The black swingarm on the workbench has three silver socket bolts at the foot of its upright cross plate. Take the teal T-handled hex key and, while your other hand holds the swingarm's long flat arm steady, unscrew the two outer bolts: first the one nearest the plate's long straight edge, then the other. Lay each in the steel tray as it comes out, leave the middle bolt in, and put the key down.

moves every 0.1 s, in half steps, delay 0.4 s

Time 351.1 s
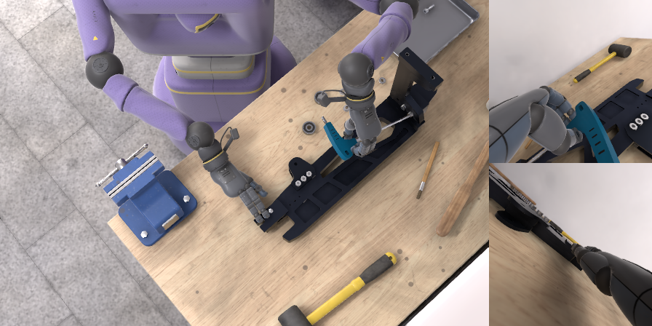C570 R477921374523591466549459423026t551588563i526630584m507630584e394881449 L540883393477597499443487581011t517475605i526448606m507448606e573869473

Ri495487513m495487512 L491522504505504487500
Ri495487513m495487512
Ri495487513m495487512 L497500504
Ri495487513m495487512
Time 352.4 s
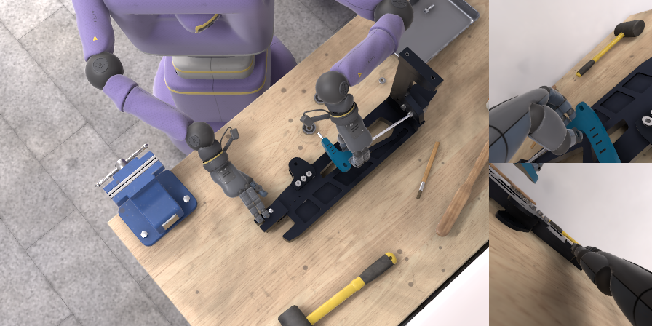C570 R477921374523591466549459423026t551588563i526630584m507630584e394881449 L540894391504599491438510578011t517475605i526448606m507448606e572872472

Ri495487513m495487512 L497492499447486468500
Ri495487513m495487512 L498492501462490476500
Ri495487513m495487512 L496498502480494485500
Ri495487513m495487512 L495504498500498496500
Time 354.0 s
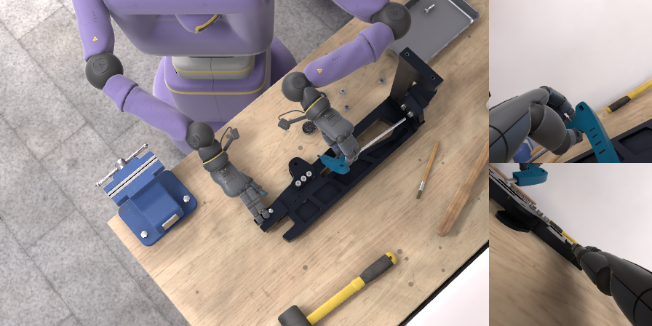C570 R477921374523591466549459423026t551588563i526630584m507630584e394881449 L536892389526585455441551562011t517475605i526448606m507448606e571876471

Ri495487513m495487513 L501486511535514528500
Ri495487513m495487513 L512478507513504523500
Ri495487513m495487513 L523468502497496521500
Ri495486513m495487513 L527464501489492519500
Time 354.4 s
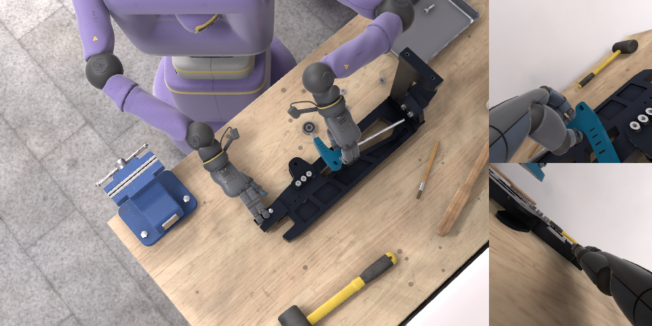C570 R477921374523591466549459423026t551588563i526630584m507630584e394881449 L534891392496600493445503584011t517475605i526448606m507448606e571872470

Ri495487513m495487512 L524468500488490517500
Ri495487513m495487512 L513480500494494510500
Ri495487513m495487512 L505492502497498504500
Ri495487513m495487512 L502496504
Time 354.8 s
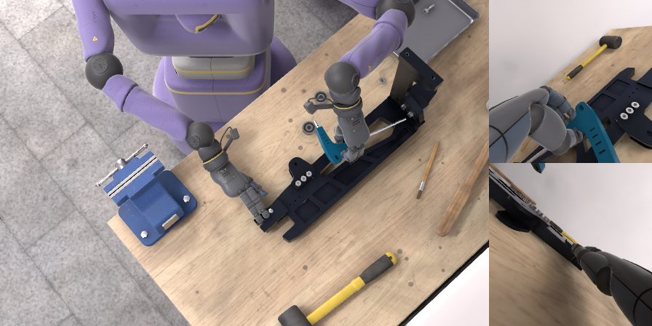C570 R477921374523591466549459423026t551588563i526630585m507630585e394881449 L537886394479598501448488585011t517475605i526448606m507448606e573871473

Ri495487513m495487512 L503496505
Ri495487512m495487512 L501492506
Ri495487512m495487512 L499490507
Ri495487512m495487512 L498488505
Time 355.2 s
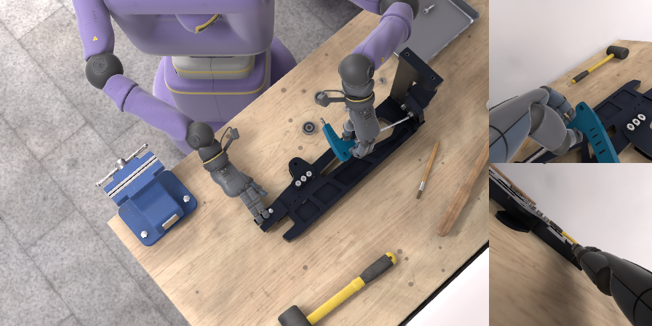C570 R477921374523591466549459423026t551588563i526630585m507630585e394881449 L540883393473596496446488583011t517475605i526448606m507448606e574870475

Ri495487512m495487512 L498490505
Ri495487513m495487512 L496496502502500499500
Ri495487513m495487512 L496504497505498496500
Ri495486513m495487512 L497514488508494489500
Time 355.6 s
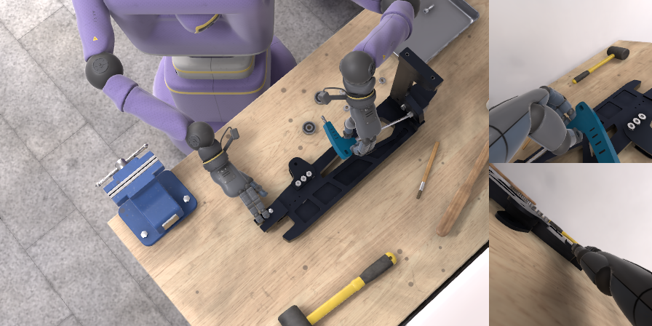C570 R477921374523591466549459423026t551588563i526630585m507630585e394881449 L540882395473596496446489583011t517475605i526448606m507448606e575870476

Ri495487513m495487513 L497524484511492486500
Ri495487513m495487513 L499530483513490485500
Ri495487513m495487513 L500532487512492483500
Ri495486513m495487513 L497530495509498482500
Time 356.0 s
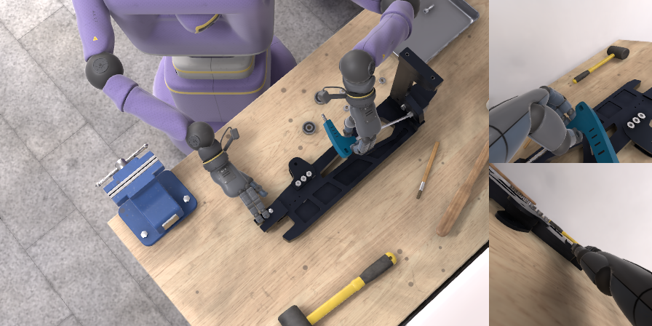C570 R477921374523591466549459423026t551588563i526630584m507630584e394881449 L540882394475597497445488583011t517475605i526448606m507448606e573870474

Ri495486513m495487513 L492528502508502485500
Ri495486513m495487513 L494516505505502491500
Ri495486513m495487513 L497504504
Ri495486513m495487513 L499498503499500498500
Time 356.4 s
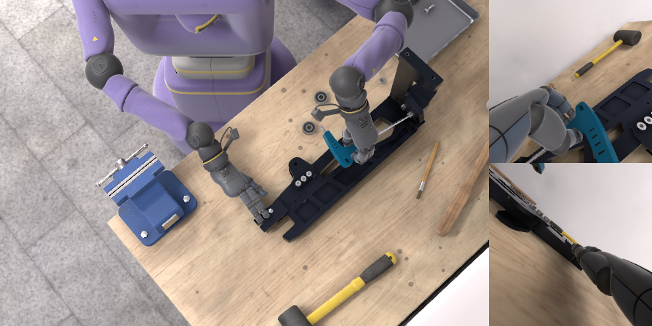C570 R477921374523591466549459423026t551588563i526630584m507630584e394881449 L540889391486599505439488578011t517475605i526448606m507448606e569871468

Ri495486513m495487513
Ri495486513m495487513 L499498503499500498500
Ri495486513m495487513 L499504503491500491500
Ri495486513m495487513 L495510504479500483500
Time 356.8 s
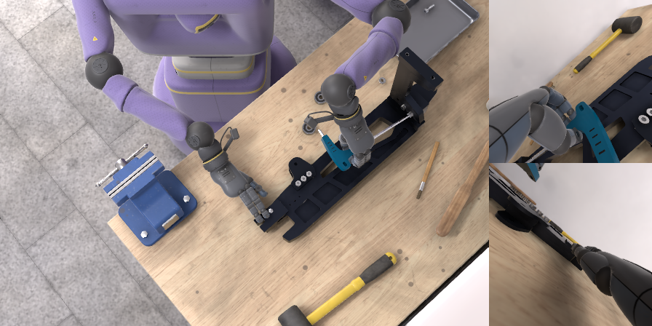C570 R477921374523591466549459423026t551588563i526630584m507630584e394881449 L540892391492599507439489579011t517475605i526448606m507448606e569872468

Ri495486513m495487513 L495504504459496475500e518508525
Ri495486513m495487513 L499492503442490468500
Ri495486513m495487513 L501490502434486463500
Ri495486513m495487513 L500492500432484459500
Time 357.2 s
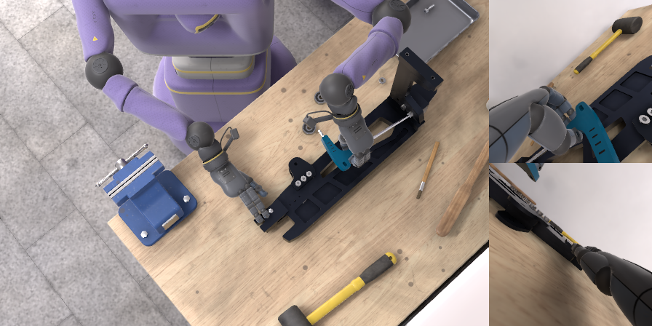C570 R477921374523591466549459423026t551588563i526630584m507630584e394881449 L540893391497600502439496579011t517475605i526448606m507448606e570873469

Ri495486513m495487513 L500492500435484460500
Ri495486513m495487513 L499492498441486464500
Ri495486513m495487513 L497494499456490472500
Ri495486513m495487513 L496496502471492481500e490512487
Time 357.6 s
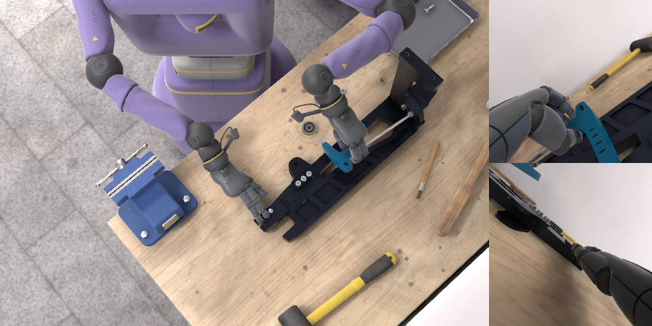C570 R477921374523591466549459423026t551588563i526630584m507630584e394881449 L540892391521590462438543566011t517475605i526448606m507448606e573876474

Ri495486513m495486513 L496500500490496489500
Ri495486513m495486513 L495504498507498497500
Ri495486513m495486513 L491504495512500501500
Ri495486513m495487512 L490500494
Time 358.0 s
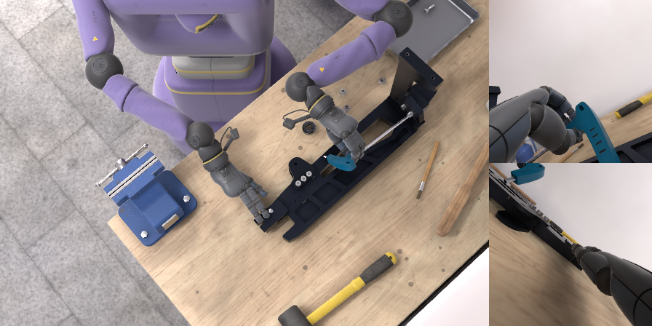C570 R477921374523591466549459423026t551588563i526630584m507630584e394881449 L541891390545561435447577535011t517475605i526448606m507448606e571881472

Ri495486513m495487512 L491494495501500502500
Ri495487513m495487512 L493492499500502504500
Ri495487513m495487512 L489494501515508513500
Ri495487513m495487512 L487496500535514523500
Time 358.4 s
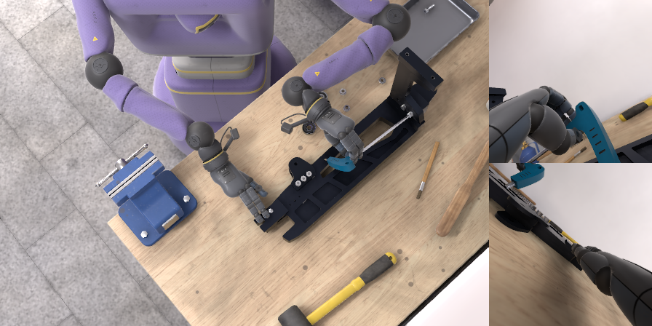C570 R477921374523591466549459423026t551588563i526629585m507629585e394881449 L540892389546563438448576538011t517475605i526448606m507448606e570881470

Ri495486513m495487512 L486496504551518533500
Ri495486513m495487512 L486496509560522538500
Ri495486513m495487513 L485494511566524542500
Ri495487513m495487512 L488492512571526546500
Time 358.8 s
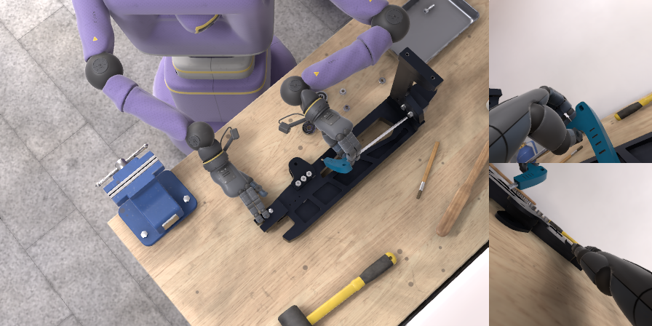C570 R477921374523591466549459423026t551588563i526630585m507630585e394881449 L538892389537574444444566550011t517475605i526448606m507448606e570880470

Ri495487513m495487512 L490490511563526543500
Ri495487513m495487513 L496488511544518532500
Ri495486513m495487513 L508482507521508525500
Ri495486513m495487513 L520472504501498521500
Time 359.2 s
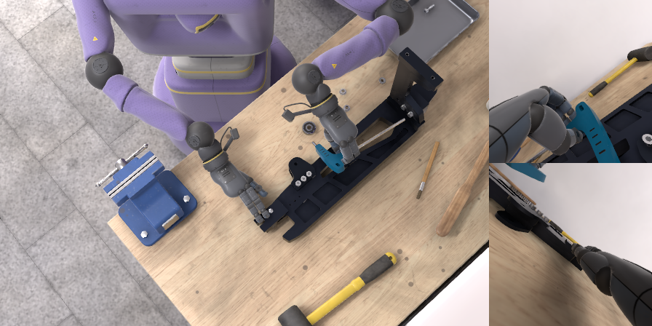C570 R477921374523591466549459423026t551588563i526630585m507630585e394881449 L535892391509597477441524577011t517475605i526448606m507448606e571874471

Ri495486513m495487513 L528466502492492520500
Ri495486513m495487513 L525466501489492519500
Ri495486513m495487513 L520474499491494513500
Ri495486513m495487513 L510486502
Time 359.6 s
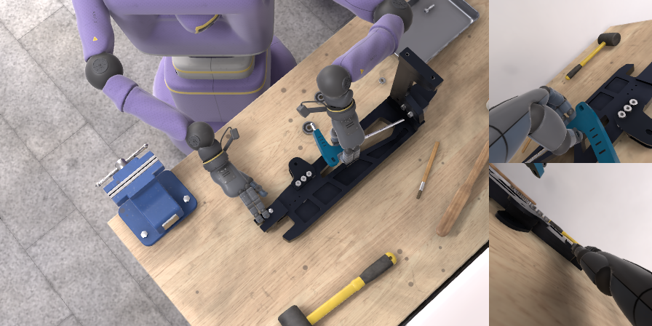C570 R477921374523591466549459423026t551588563i526630584m507630584e394881449 L535889393484599504449489585011t517475605i526448606m507448606e571872471

Ri495486513m495487513 L504494503498498501500
Ri495486513m495487513 L500496504
Ri495486513m495487513 L500496504
Ri495486513m495487513 L501492506
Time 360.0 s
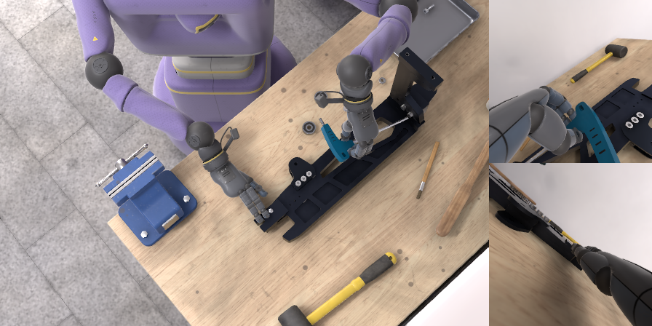C570 R477921374523591466549459423026t551588563i526630584m507630584e394881449 L540883393473596496446488583011t517475605i526448606m507448606e574871475

Ri495486513m495487513 L499490507
Ri495486513m495487513 L499488507
Ri495486513m495487513 L497492504502500499500
Ri495486513m495487513 L497498499503498496500
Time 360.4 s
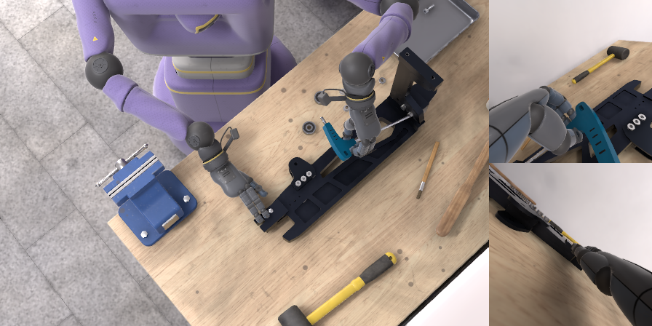C570 R477921374523591466549459423026t551588563i526630584m507630584e394881449 L540882394473596496446488583011t517475605i526448606m507448606e574871475

Ri495486513m495487513 L497510493507496492500
Ri495486513m495487513 L496522486512492488500
Ri495486513m495487513 L497530484513492485500
Ri495486513m495486513 L499532485512492483500
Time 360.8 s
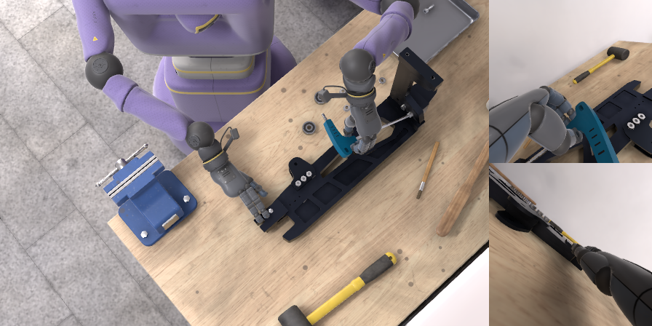C570 R477921374523591466549459423026t551588563i526630584m507630584e394881449 L540881395474596496445488583011t517475605i526448606m507448606e574871475

Ri495486513m495486513 L499530489510494484500
Ri495486513m495487513 L495528498507500483500
Ri495486513m495487513 L493522503505504487500
Ri495486513m495487513
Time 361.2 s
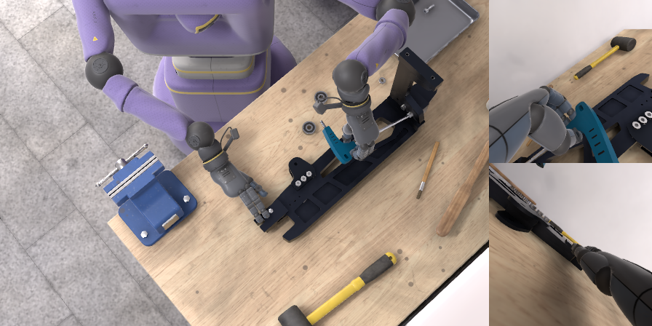C570 R477921374523591466549459423026t551588563i526630585m507630585e394881449 L540887392484599503440487579011t517475605i526448606m507448606e570872469

Ri495486513m495487513
Ri495486513m495487513
Ri495486513m495487513
Ri495486513m495487513 L499500503494500496500
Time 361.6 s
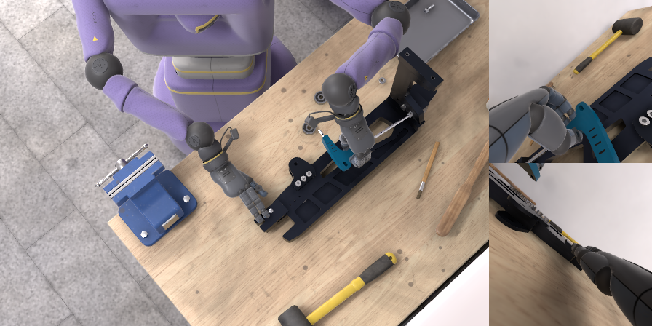C570 R477921374523591466549459423026t551588563i526630585m507630585e394881449 L540892391492599507440490579011t517475605i526448606m507448606e569873467

Ri495486513m495487513 L495508504484500485500e511502515
Ri495486513m495487513 L494506505468498475500
Ri495486513m495487513 L497496504450492469500
Ri495486513m495487513 L499492503437488466500
Ri495486513m495487513 L501492502431486462500
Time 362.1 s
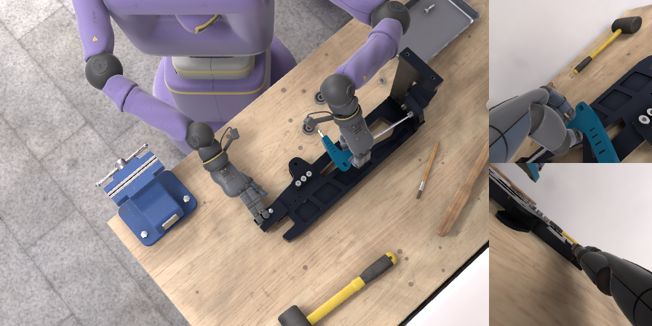C570 R477921374523591466549459423026t551588563i526630585m507630585e394881449 L540893391494600504439494579011t517475605i526448606m507448606e570873469

Ri495486513m495487513 L500492500433484461500
Ri495486513m495487513 L499492498438484463500
Ri495486513m495487513 L497492499449488467500
Ri495486513m495487513 L496494502464492475500e488516488
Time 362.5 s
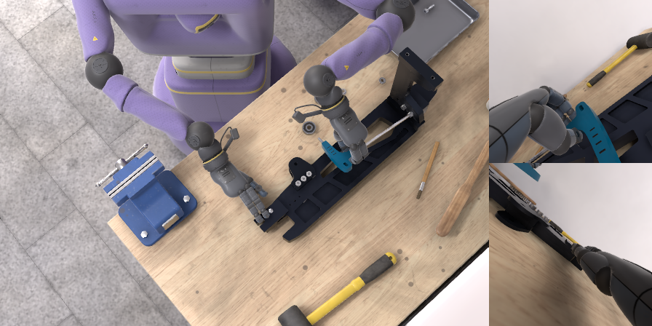C570 R477921374523591466549459423026t551588563i526630585m507630585e394881449 L540893391518593467438537569011t517475605i526448606m507448606e573877474

Ri495486513m495487513 L496498500482494486500
Ri495486513m495487513 L496504497502496495500
Ri495486513m495487513 L494506496511500499500
Ri495486513m495487513 L491500495
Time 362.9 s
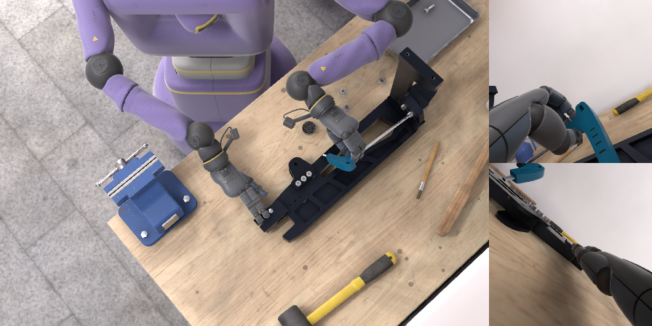C570 R477921374523591466549459423026t551588563i526630585m507630585e394881449 L541891390543564436446575539011t517475605i526448606m507448606e571882472

Ri495486513m495487513 L491496495504500503500
Ri495486513m495487513 L492492497500500504500
Ri495486513m495487513 L490492498509504509500
Ri495486513m495487513 L487496500526512518500
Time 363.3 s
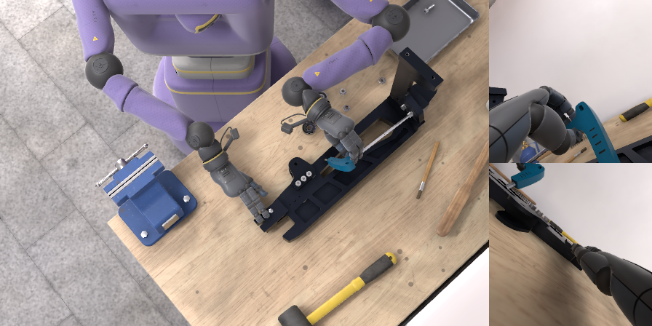C570 R477921374523591466549459423026t551588563i526630585m507630585e394881449 L540892389547562437448577538011t517475605i526448606m507448606e570882471

Ri495486513m495487513 L486498502545518530500
Ri495486513m495487513 L486496507557522537500
Ri495486513m495487513 L487494510564524541500
Ri495486513m495487513 L488494512570526544500
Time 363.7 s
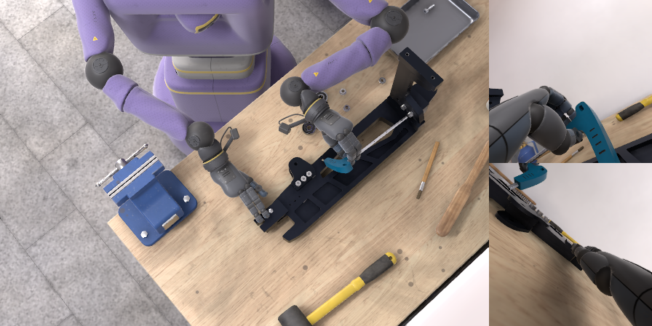C570 R477921374523591466549459423026t551588563i526630585m507630585e394881449 L538892388539571442444569547011t517475605i526448606m507448606e570881470

Ri495486513m495487513 L491492513570526544500
Ri495486513m495487513 L494488512551520538500
Ri495486513m495487513 L502484508531512527500
Ri495486513m495487513 L516476506509502523500t505464482
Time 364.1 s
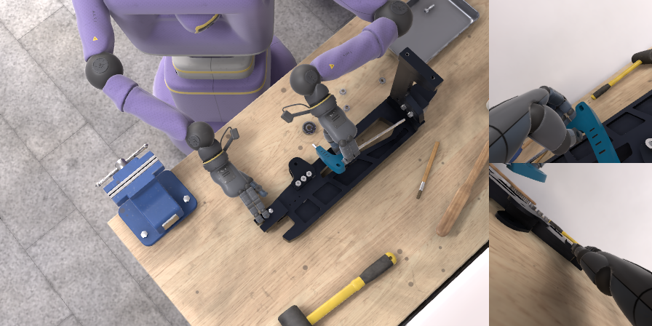C570 R477921374523591466549459423026t551588563i526630585m507630585e394881449 L535892391507597478442522578011t517475605i526448606m507448606e571876471

Ri495486513m495487513 L523466502494494520500
Ri495486513m495487513 L527464501489492519500
Ri495486513m495487513 L521470499490492516500
Ri495486513m495487513 L514484502
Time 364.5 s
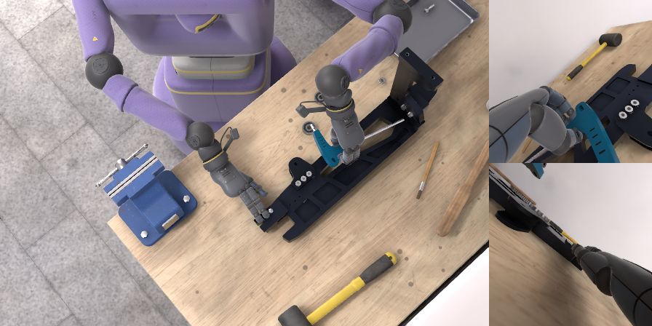C570 R477921374523591466549459423026t551588563i526630585m507630585e394881449 L534890393486599504449489585011t517475605i526448606m507448606e571873470

Ri495486513m495487513 L504492505496498502500
Ri495486513m495487512 L500496504
Ri495486513m495487513 L500496504500500500500
Ri495486513m495487512 L500494504
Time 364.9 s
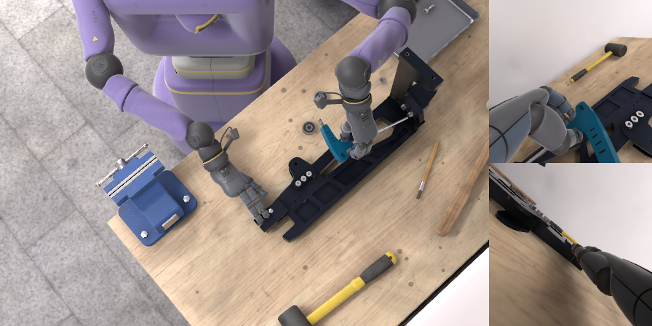C570 R477921374523591466549459423026t551588563i526630585m507630585e394881449 L539883393473596496446488583011t517475605i526448606m507448606e573872474

Ri495486513m495487512 L501490506
Ri495487513m495487512 L499488507
Ri495487513m495487512 L498490505
Ri495487513m495487512 L498496501503498496500
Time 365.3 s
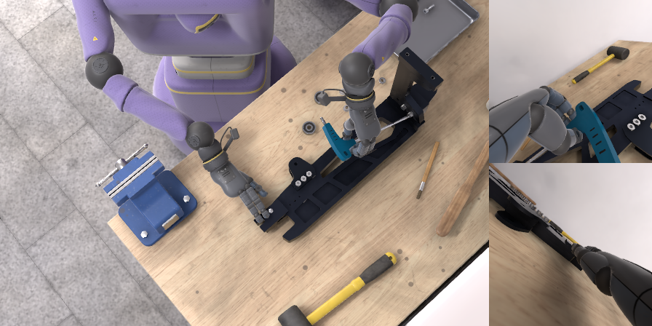C570 R477921374523591466549459423026t551588563i526630585m507630585e394881449 L540883394473596496446488583011t517475605i526448606m507448606e574872475

Ri495487513m495487512 L497504495504496494500
Ri495487513m495487512 L497518488508494489500
Ri495487513m495487513 L498528486513492485500
Ri495487513m495487513 L499532485515492484500
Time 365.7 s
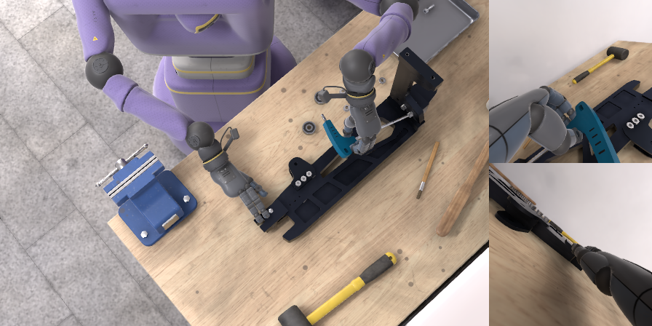C570 R477921374523591466549459423026t551588563i526630585m507630585e394881449 L540881395473596496446488583011t517475605i526448606m507448606e574872475

Ri495486513m495487513 L500532487512492483500
Ri495486513m495487513 L498530496507498483500
Ri495486513m495487513 L495526503507502486500
Ri495486513m495487512 L496514506505502491500
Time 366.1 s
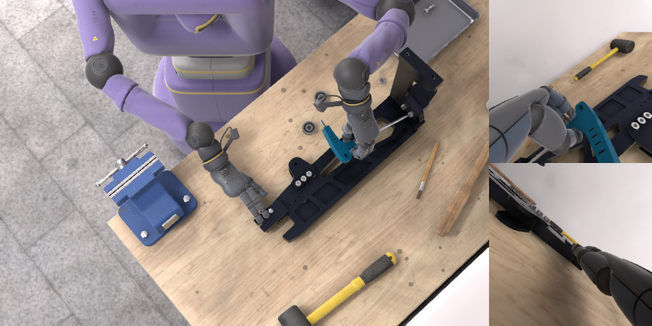C570 R477921374523591466549459423026t551588563i526630584m507630584e394881449 L540887392482598503440487579011t517475605i526448606m507448606e570872469

Ri495486513m495487512
Ri495486513m495487512
Ri495487513m495487512 L502498504500500500500
Ri495487513m495487512 L501498502
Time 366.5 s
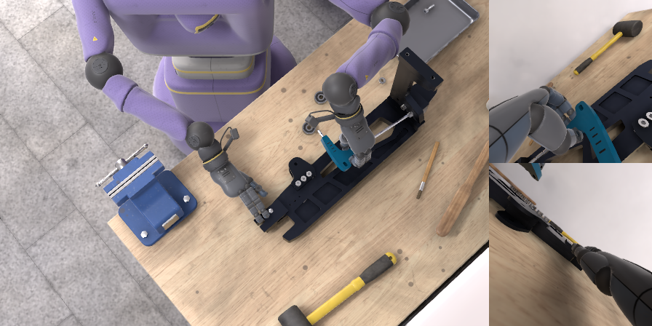C570 R477921374523591466549459423026t551588563i526630585m507630585e394881449 L539892391491599507439489579011t518475605i526448606m507448606e568874467

Ri495487513m495487512 L494498496
Ri495487513m495487512 L490492494499500503500
Ri495487513m495487512 L493472499491504513500e510490511
Ri495487513m495487512 L502454508483508524500
Ri495487513m495487512 L510452515482508526500
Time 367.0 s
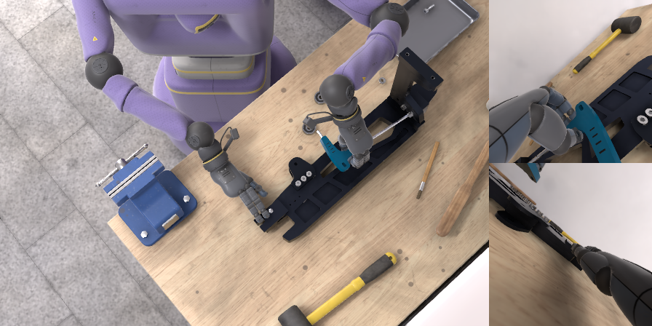C570 R477921374523591466549459423026t551588563i526630585m507630585e394881449 L539892391492599507439489579011t517475605i526448606m507448606e568874466

Ri495487513m495487512 L511462515486506522500
Ri495487513m495487513 L507478510493502512500
Ri495487513m495487513 L503492505
Ri495487513m495487513 L500496504
